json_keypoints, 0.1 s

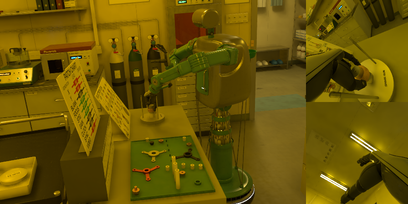R 377 -251 347, 93 0 36, -36 0 93, 96, tips 15 -12 123, 21 106 124, 4 106 125. L 511 105 80, 0 0 -100, -46 89 0, 25, tips 14 -19 124, 25 -72 126, 7 -44 63. Base. Camera 891 1845 702, -21 -93 -31, -97 24 -8
{"right": {"points": [265.2, -251.1, 303.6, 398.1, -251.1, 293.2, 355.9, -251.1, 401.3], "thumb": [15.0, -12.1, 123.1], "index": [21.2, 105.7, 124.2], "middle": [4.0, 106.4, 125.3]}, "left": {"points": [511.2, 105.3, 199.6, 500.7, 125.0, 79.6, 521.2, 85.2, 79.7], "thumb": [14.2, -18.5, 124.0], "index": [24.6, -72.1, 125.6], "middle": [6.6, -44.5, 62.9]}, "base": [0.0, 0.0, 0.000]}

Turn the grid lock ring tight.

{"right": {"points": [264.8, -251.2, 303.7, 397.7, -251.2, 293.3, 355.5, -251.2, 401.4], "thumb": [15.0, -12.0, 123.1], "index": [21.2, 105.6, 124.3], "middle": [4.0, 106.3, 125.3]}, "left": {"points": [511.2, 105.3, 199.6, 504.1, 118.3, 79.6, 517.8, 91.9, 79.6], "thumb": [18.2, -56.5, 111.0], "index": [21.0, -35.8, 110.1], "middle": [6.6, -44.5, 62.8]}, "base": [-0.2, -0.1, 0.000]}
